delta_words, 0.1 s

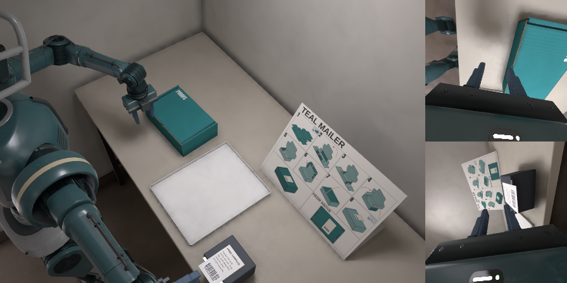R -67 1096 327, 81 20 55, -16 98 -12, 34. L -262 1093 902, 0 100 0, 83 0 56, 48. Base. Camera 1234, -1 81 59, 100 2 0

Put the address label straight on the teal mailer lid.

R right 2 down 36 away 6 tipaway 0 L right 0
